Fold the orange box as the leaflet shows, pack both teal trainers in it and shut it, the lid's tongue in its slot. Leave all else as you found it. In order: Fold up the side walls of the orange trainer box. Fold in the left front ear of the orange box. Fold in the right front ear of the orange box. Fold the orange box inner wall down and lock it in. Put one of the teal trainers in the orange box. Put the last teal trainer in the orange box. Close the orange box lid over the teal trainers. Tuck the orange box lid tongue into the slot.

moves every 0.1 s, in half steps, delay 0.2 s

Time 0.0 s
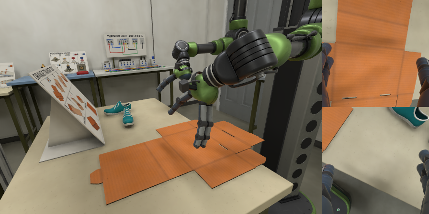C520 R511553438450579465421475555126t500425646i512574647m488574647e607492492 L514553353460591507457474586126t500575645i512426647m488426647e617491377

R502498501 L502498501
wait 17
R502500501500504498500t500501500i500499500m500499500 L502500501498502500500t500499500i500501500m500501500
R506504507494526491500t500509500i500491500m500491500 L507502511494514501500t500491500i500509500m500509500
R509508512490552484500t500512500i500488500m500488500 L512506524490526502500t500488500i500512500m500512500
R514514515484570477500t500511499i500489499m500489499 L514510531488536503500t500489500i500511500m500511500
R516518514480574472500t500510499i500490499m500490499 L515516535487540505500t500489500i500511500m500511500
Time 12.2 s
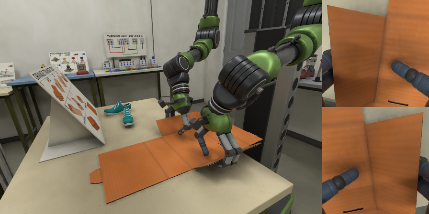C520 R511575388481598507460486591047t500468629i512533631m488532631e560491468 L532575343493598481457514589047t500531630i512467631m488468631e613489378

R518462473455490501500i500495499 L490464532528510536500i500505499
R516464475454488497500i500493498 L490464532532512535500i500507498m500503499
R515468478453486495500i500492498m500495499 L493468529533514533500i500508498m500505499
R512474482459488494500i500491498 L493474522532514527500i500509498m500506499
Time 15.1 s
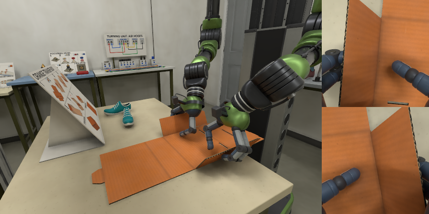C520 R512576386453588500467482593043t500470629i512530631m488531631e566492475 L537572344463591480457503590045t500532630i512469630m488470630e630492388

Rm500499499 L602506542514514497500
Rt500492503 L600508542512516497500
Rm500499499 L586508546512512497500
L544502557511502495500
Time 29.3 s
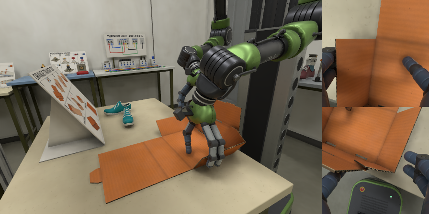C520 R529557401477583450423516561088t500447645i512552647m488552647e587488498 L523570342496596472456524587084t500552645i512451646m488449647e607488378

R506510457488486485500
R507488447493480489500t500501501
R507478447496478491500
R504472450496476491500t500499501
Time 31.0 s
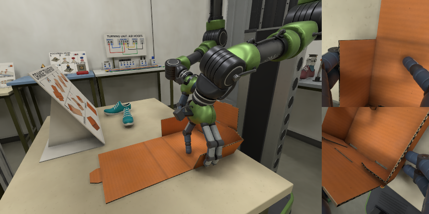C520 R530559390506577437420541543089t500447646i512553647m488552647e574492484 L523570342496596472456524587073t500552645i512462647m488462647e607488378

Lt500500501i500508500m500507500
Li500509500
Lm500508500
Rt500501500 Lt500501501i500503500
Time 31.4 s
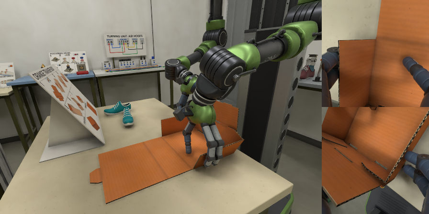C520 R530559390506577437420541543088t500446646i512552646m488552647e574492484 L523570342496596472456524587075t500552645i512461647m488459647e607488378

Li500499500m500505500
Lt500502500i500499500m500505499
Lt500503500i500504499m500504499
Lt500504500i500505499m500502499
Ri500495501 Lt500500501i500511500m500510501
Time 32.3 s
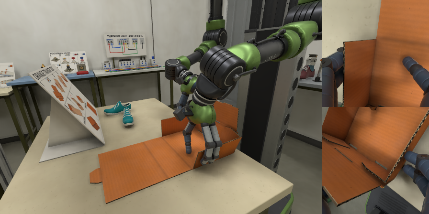C520 R530559390506577437420541543088t500447645i512552647m488552647e574492484 L523570342496596472456524587061t500552645i512473648m488473648e607488378

Ri500495500 Lt500501500i500507501m500505500
Rt500500501 Li500508500
hold
hold
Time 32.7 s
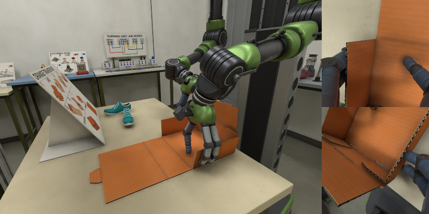C520 R530559390506578437420541543087t500447645i512552647m488552647e574492484 L523570342496596472456523587058t500552645i512478650m488476649e607488378

hold
Li500502499m500501499
Li500514495m500511498
hold
Li500513496m500510499
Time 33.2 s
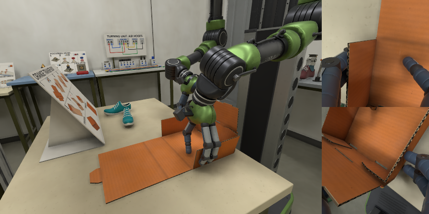C520 R530559390506577437420541543088t500447646i512552647m488552647e574492484 L523570342496596472456524587056t500552645i512479650m488479648e607488378

Li500507498m500509499
Lt500501501i500504499m500509499
Lm500511498
hold
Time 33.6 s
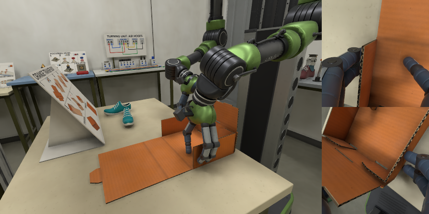C520 R530559390506577437420541543088t500447646i512552647m488552647e574492484 L523570341496596472456524587049t500553644i512486648m488486648e607488378

hold
Ri500496500 Li500506498m500504497
Li500508497m500503497
Li500509496
Lm500506497
Lm500509496
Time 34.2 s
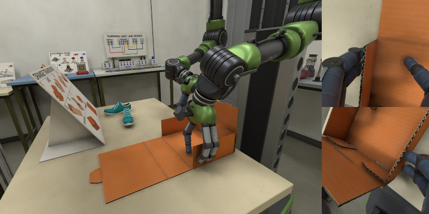C520 R530559390506577437420541543088t500447646i512552647m488552647e574492484 L523570341496596472456524587049t500553645i512487648m488487648e607488378

Lm500512495
R498498499499502496500
R490492494498508490500
R485488491497516486500 Lm500504500
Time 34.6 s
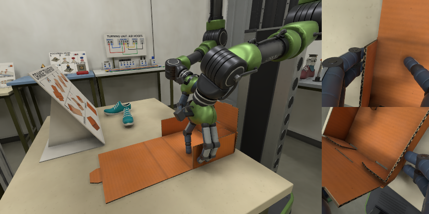C520 R530559390506577437420541543088t500447646i512552647m488552647e574492484 L523570341496596472456523587049t500554645i512488647m488488647e607488378

R482486488498520484500 Lm500506499
R484488487500526485500 Lm500508499
R485492483505532488500 Lm500510497
R487498481508538492500 Lm500511496
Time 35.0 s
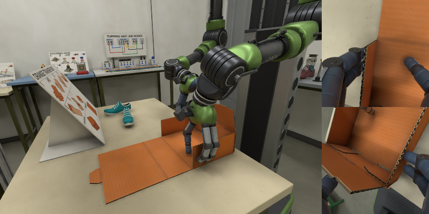C520 R528557389507576436427548549088t500447646i512551646m488552647e574492484 L523570341496596472456523587049t500554645i512488647m488488648e607488378

R489502480513540493500 Lm500511495
R491506480517538494500i500497500
R493512481526534497500i500498501
R494516483531532498500
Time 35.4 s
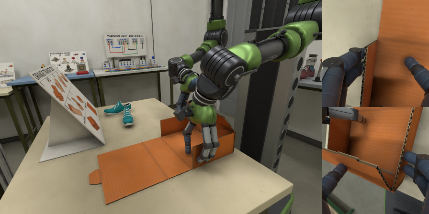C520 R526557386498580440442548566088t500446645i512551646m488552647e576492486 L523570341496596472455523586048t500555645i512489647m488489648e607488378

R496518485533530500500
R498518484535528499500i500499500
R500520485537524501500
R501520489539520500500
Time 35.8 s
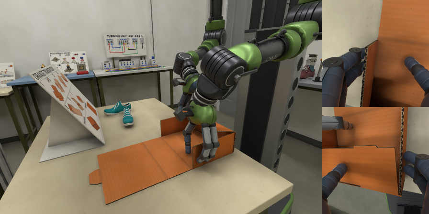C520 R525560384490589455456536582088t500447645i512550647m488552647e575492488 L523570341496596472455523586048t500555645i512489647m488490648e607488378

R504524491540516502500i500499500
R507526494540510502500i500499500
R510526498540506502500t500502500i500500499m500498500
R515526500536502503500t500503500i500499500
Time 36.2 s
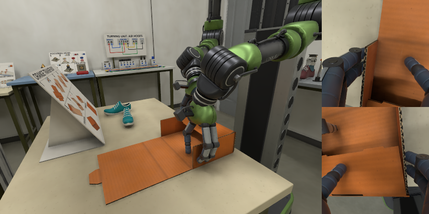C520 R525563382486596477465517592090t500446645i512551647m488554646e571492484 L523570341496596472455523586049t500555645i512489647m488489648e607488378

R520524505532496502500i500499500m500497500
R518520506523494500500i500500501
R514512507514496498500t500502501m500496501
Rm500495501
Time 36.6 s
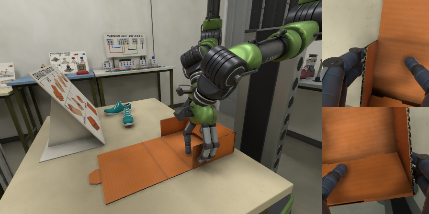C520 R527567383485599496465499594089t500447645i512552646m488554646e567492478 L523570341496596472455523586049t500555645i512489647m488490647e608488378

Ri500498500
hold
Ri500499500m500497500
Rt500505500i500498500m500496500 Li500505498m500501500
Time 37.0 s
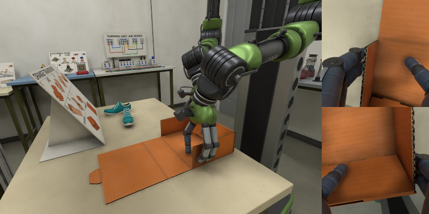C520 R528567383485599499464496593089t500447646i512552647m488554647e566492476 L523570341496596472455523586049t500555645i512489647m488490647e608488378

R501504510502504500500t500506500i500497500m500495500 L505516505t500499500i500502499
R499504519501508498500i500496500 L505518505t500501500i500499500m500499500
R499504527501510498500 L507520502t500503500i500498501m500499500
R497504530503510497500m500497500 L507520502t500505500i500498501m500499500
R502508524509506494500t500496500i500503500m500502500
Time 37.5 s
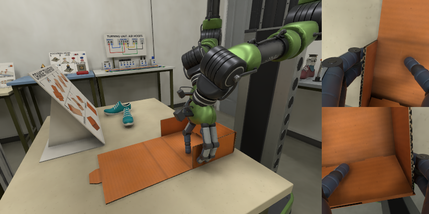C520 R528567384486599500466495594083t500450646i512550647m488551646e566492476 L523570341496596472455523587049t500554644i512487647m488487648e607488378

R504510515514502490500t500495500 Lt500505501i500485502m500485502
R509514510518500489500 Li500479502m500479502
R509514510519498487500t500498500 Lt500507501i500485501m500483501
R509510512518502481500 Li500494500m500494500
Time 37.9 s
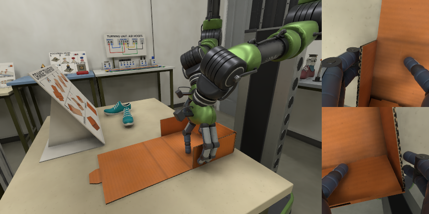C520 R528568388489599503470493595087t500447645i512551647m488551647e567492477 L523570342495596472456523587054t500553644i512482649m488483649e607488378

R506504517514506476500 Lt500509500
R505502519510506481500t500501500 Lt500510500i500501500
R506502523 Lt500510500
R506502525t500505501 Lt500511500
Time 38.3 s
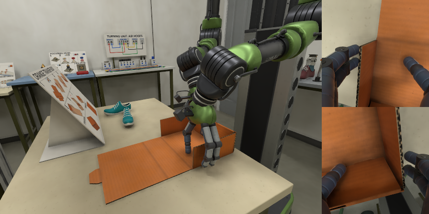C520 R530570390499599513471487595091t500444645i512552647m488551647e564492473 L523570341495596473456522587068t500553645i512468650m488468650e607488378

R507502527t500507501 Lt500511499
R506504523t500510501 Lt500512499
R505506519t500511501
R503512514t500513501 Lt500508499
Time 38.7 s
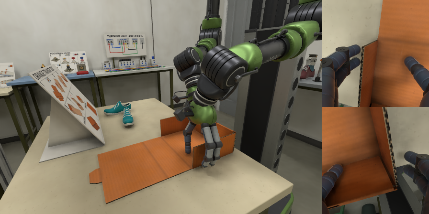C520 R530570392504599514473487595095t500440645i512552647m488551647e565492474 L523570341495596473456522587071t500556646i512469650m488468650e607488378

R504518509t500513501
R504520507t500513501 Lt500506499
R504520507t500512502 L504514501t500505499
L500476502
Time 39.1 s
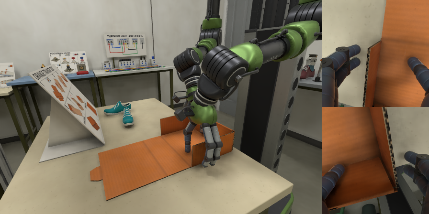C520 R530571394504599514473488595091t500444645i512552647m488551647e565492475 L523570342495596474457521588075t500560645i512469650m488468650e607488377

R504512509 L499432502493496496500t500504500
L503394503498498500500t500499500i500498499m500498499
Rt500506501 L518386506508500506500t500492501i500489499m500490499
Rt500506501 L543416506518504514500t500489501i500485498m500485498
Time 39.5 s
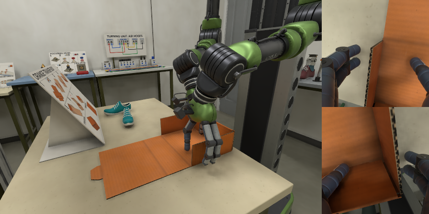C520 R530572393505599513472489595085t500449646i512552647m488551647e565492475 L523567342497596472456524587079t500564644i512469650m488468650e608488378

R504510509506498500500t500505501 L563452504530506521500i500486498m500486498
Rt500504501 L581480510536508526500i500490498m500490498
Rt500503501 L591494518536508526500i500494498m500494498
Rt500502501 L603506538529508524500i500496499m500496499
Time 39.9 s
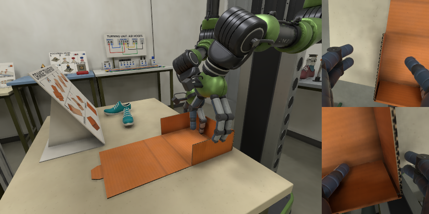C520 R530572394505599513472489595084t500450646i512552647m488551647e565492475 L528551343490598481456513589082t500555645i512456648m488456648e617490381

Rt500501500 L602514552522506521500
L576512545
Rt500499500 L540506527506502507500
hold
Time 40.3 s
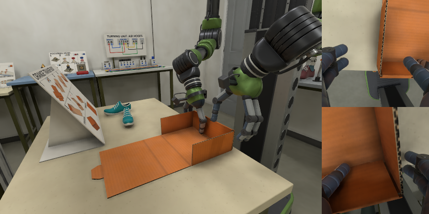C520 R530572394505599513471489595084t500451646i512552647m488551647e565492475 L544552348475597499460490591086t500553645i512450647m488450647e631492388

Rt500499501
Rt500499501
Rt500498501
Rt500497500
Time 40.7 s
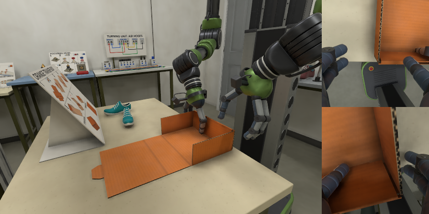C520 R530572394505599513471489595085t500450645i512552647m488551647e565492475 L549552351472596502461487591087t500553645i512449647m488449647e635492392

hold
Rt500496500 L502498501
hold
Rt500496500
Rt500495500
hold
Rt500495500
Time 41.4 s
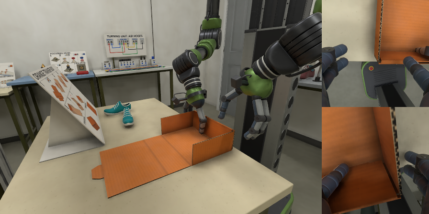C520 R530572394505599513471489595086t500449645i512552647m488551647e565492475 L549552351472596502461487591087t500553645i512449647m488449647e635492392

Rt500494500
L481498499495498495500
L443492496487496489500
Rt500494500 L409492490479494481500
Rt500493500 L394498488474494478500
L393510486471494476500
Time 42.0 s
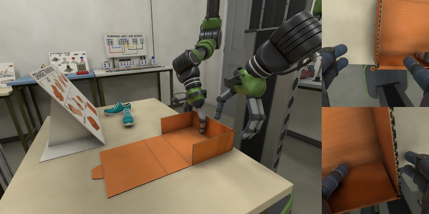C520 R530572394505599513471489595086t500448645i512552647m488551647e565492475 L544552351476597498460492591087t500553645i512449647m488449647e633492390

L399524487471494476500
L418540488475494482500
Rt500493500 L449558493482496488500
L474570496490498494500
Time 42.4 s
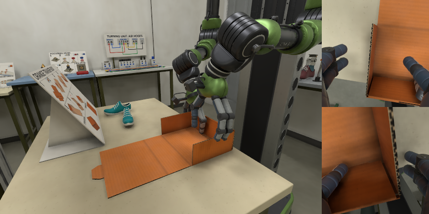C520 R530572394505599513471489595087t500448646i512552647m488551647e565492475 L526554348491598481457514589087t500553645i512449647m488449647e618491382

L491576498
R504512501 L500568500
L502550500
L502536500
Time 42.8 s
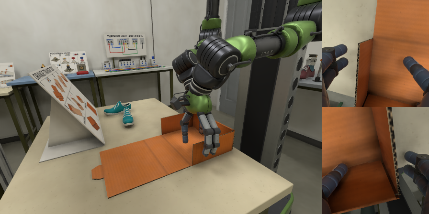C520 R530572395505599513471489595087t500447646i512552647m488551647e565492475 L521566347496597474456521587087t500553645i512449647m488449647e609489380

L502530500
R502504501 L504528499
R502492501
R503488505504500501500t500494499
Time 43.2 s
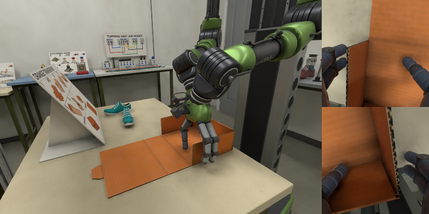C520 R530572395505599513472489595088t500447646i512552647m488551647e565492475 L521571347494597476456519588085t500551645i512449647m488449647e607488379

R506488507
R507492513t500498499 Lt500504502
R508494514t500501500 Lt500504502
R508498514t500503500 Lt500505502
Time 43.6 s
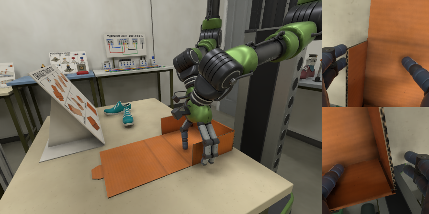C520 R530570396505599515473487595094t500441645i512552647m488551647e566492476 L521571347493597478457516589084t500550644i512449647m488449647e607488378

R507502511t500505501
R506508509t500507501
R504514507t500510501 Lt500505501
R504518507t500511501
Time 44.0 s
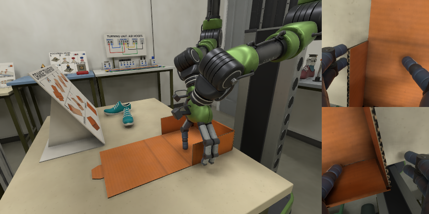C520 R531570397504599515473487595096t500438644i512552647m488551647e567492477 L521571347492597479457516589085t500551646i512449647m488449647e607488378

R501520506t500512501 Lt500506501
Rt500512502
R503512505
Rt500510502
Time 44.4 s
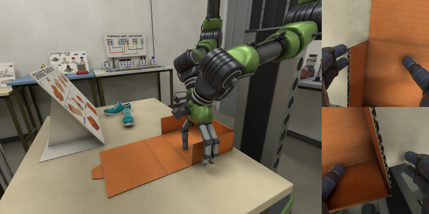C520 R531572397505599514473488596091t500443644i512552647m488551647e566492477 L521571347492597479457516589085t500551646i512449647m488449647e607488378

Rt500510501 Lt500506500
Rt500510501 Lt500507500
Rt500510501
Rt500510501
R502514510t500511501
R502518510 L504522501t500507500
L504508501
L504488499
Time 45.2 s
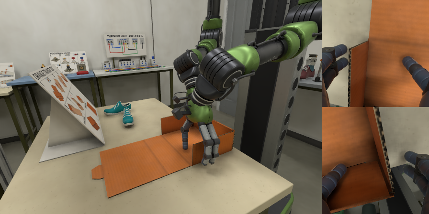C520 R531572396505599513473489596089t500446645i512552647m488551647e566492477 L521571347492597479457516589086t500552646i512449647m488449647e607488378

L504454499
Rt500510502 L504416499
L516394498500500502500t500497500
L533398500510502508500t500495500
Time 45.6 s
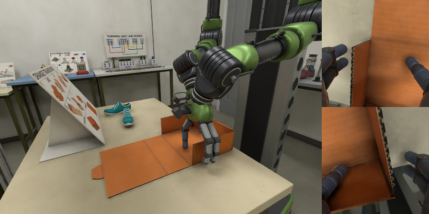C520 R531572396506599511472491596087t500447645i512552647m488551647e567492477 L522569347494597477456519588091t500557646i512449647m488449647e608488379

L554428501520504513500
L569458503527508518500t500497500
L585484509530508521500
Rt500509501 L594496519529508524500
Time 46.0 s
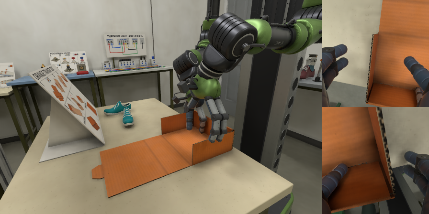C520 R531572396505599511472491596087t500447646i512552647m488551647e567492477 L526553346490598481456513589088t500554646i512449647m488449647e615490381

L602506536524506521500
L598512545517504518500
Rt500508501 L570510538
L535506522
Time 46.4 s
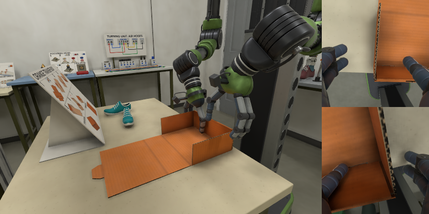C520 R531572396506599511472491596087t500448646i512552647m488551647e567492477 L541551349477597498460493591086t500553646i512449647m488449647e629492387

hold
Rt500507501
hold
L500500502
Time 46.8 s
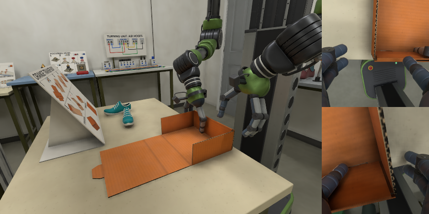C520 R531572396505599511472491596087t500448646i512552647m488551647e567492477 L549552354472596502462487591086t500553646i512449647m488449647e636492393

L501508504
L502524508
Rt500506501 L502534508
L501534506
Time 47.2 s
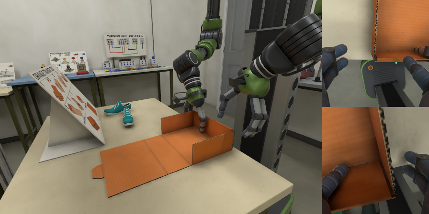C520 R531572396505599511472491596087t500448646i512552647m488551647e567492477 L549553354473596502461487591086t500553646i512449647m488449647e636492393

L501528504
L500524502
Rt500506501 L500526502500500500500
L500532502
